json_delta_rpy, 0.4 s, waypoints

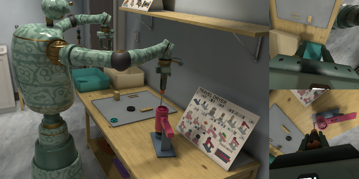R 545 -400 311, 1 0 -100, -34 -94 0, 33. L 445 224 391, 0 -1 -100, -100 -1 0, 50. Base. Camera -167 -1437 792, 43 82 -38, 89 -45 3

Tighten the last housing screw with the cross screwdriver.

{"right": {"position": {"x": -3.4, "y": -3.5, "z": -3.5}, "rotation": {"roll": 0.0, "pitch": 0.6, "yaw": -52.8}, "grip": 0.21}, "left": {"position": {"x": 0.5, "y": -0.2, "z": 0.0}}, "base": {"forward": -0.1, "left": 0.1, "turn_left": 0.0}}
